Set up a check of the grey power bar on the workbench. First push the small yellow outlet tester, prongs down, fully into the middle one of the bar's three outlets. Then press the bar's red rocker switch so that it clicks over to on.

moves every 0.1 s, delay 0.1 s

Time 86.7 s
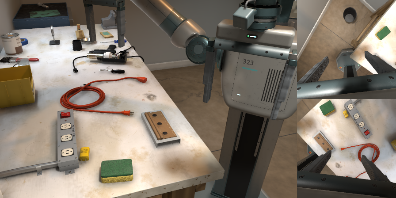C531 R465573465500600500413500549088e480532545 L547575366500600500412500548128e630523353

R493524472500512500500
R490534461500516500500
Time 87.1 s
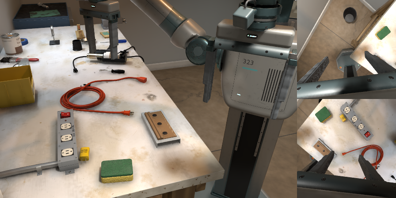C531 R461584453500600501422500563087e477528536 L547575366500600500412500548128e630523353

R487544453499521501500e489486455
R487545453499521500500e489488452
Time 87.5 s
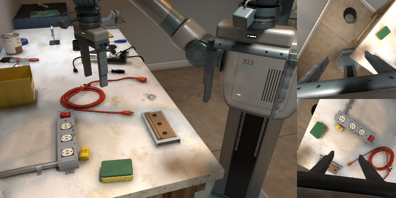C531 R457598439500600501438499579087e474524524 L547575366500600500412500548128e630523353

R488548455499522501500
R488549457498522501500
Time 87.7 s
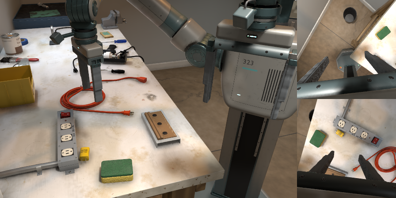C531 R454606431500600502449499586087e472523515 L547575366500600500412500548128e630523353

R489551459498522501500
R490553462498521501500
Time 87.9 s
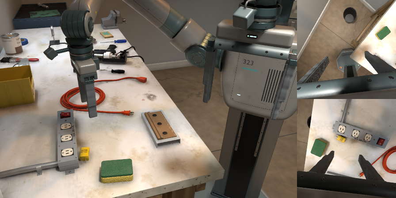C531 R452615423500600501461499592087e470522505 L547575366500600500412500548128e630523353

R492550468499520501500
R494545476499517500500e493511458
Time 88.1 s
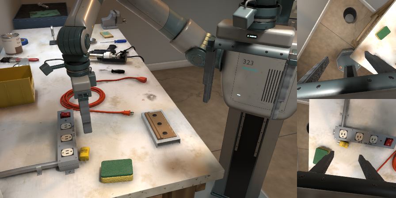C531 R450625417500600501473499596087e468524496 L547575366500600500412500548128e630523353

R497536485499513500500
R498527492499509501500e493512482
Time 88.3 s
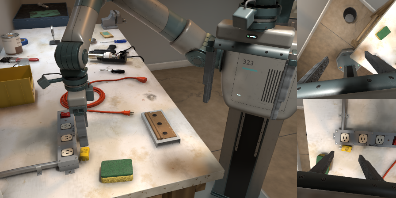C531 R449634412501600501484499599087e466526485 L547575366500600500412500548128e630523353

R500517497499506501500e492512492
R501508499
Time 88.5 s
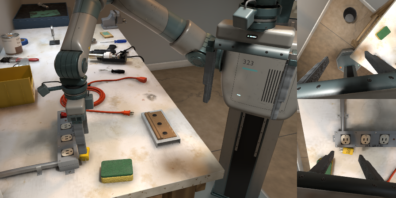C531 R448638411500600501488499599087e465528484 L547575366500600500412500548128e630523353

hold
hold
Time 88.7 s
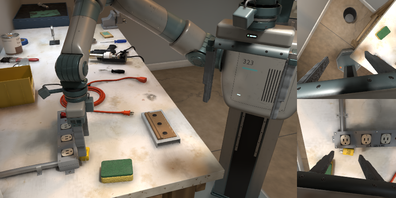C531 R448639411500600500489500599087e464529484 L547575367500600500412500548128e630523353

hold
hold
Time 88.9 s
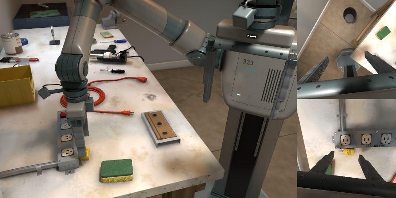C531 R448639411500600500489500599087e464529484 L547575366500600500412500548128e630523353

hold
R502497501
hold
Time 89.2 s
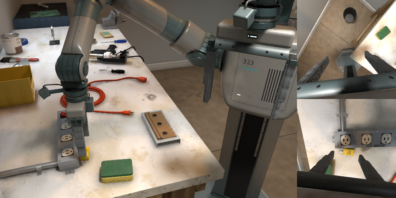C531 R448639411500600500489500599087e464529484 L547575366500600500412500548128e630523353

hold
hold
